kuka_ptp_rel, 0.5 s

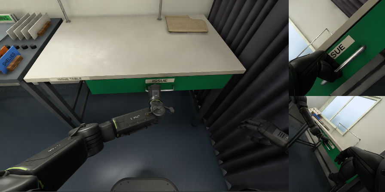R joints -55 134 -43 116 -95 -82 173, 324 -393 761, 43 27 -86, 66 55 50, 34, tips 13 16 104, 17 63 106, 3 63 105, -10 63 102, -23 64 92. L joints 40 1 -77 66 -45 -62 98, 607 -68 677, 68 0 -73, -73 0 -68, 0, tips 13 -31 104, 18 -41 105, 3 -41 103, -10 -38 102, -23 -43 92. Torso joints 592. Base. Head 0 53. Camera 127 -2 1254, 60 0 -80, 0 -100 0

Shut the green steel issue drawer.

R: GRIP(34.3)
L: PTP_REL {A1 0.45, A2 -0.45, A3 0.28, A4 -1.46, A5 -0.01, A6 0.93, A7 0.39}
